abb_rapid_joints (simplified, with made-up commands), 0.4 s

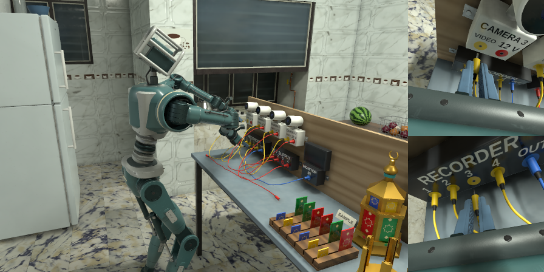R joints 77 -2 -111 60 27 -58 -69, 648 40 77, 80 -1 -60, -15 -97 -18, 10. L joints 106 32 -125 90 44 -31 -88, 664 135 221, 78 -22 -59, -15 -97 16, 11. Torso joints 428. Base. Camera -463 -1346 663, 48 83 -29, 87 -50 0
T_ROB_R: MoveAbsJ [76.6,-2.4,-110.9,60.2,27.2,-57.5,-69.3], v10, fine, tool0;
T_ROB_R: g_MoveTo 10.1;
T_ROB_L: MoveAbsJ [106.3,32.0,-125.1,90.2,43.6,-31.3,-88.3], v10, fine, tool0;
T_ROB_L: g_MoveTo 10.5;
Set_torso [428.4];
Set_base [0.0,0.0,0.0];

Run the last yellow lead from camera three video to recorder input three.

T_ROB_R: MoveAbsJ [76.4,-2.5,-110.6,57.1,28.5,-54.7,-71.7], v40, fine, tool0;
T_ROB_R: g_MoveTo 0.0;
T_ROB_L: MoveAbsJ [106.5,30.1,-125.8,87.3,46.9,-30.0,-90.4], v30, fine, tool0;
T_ROB_L: g_MoveTo 0.0;
Set_base [0.1,0.0,0.0];
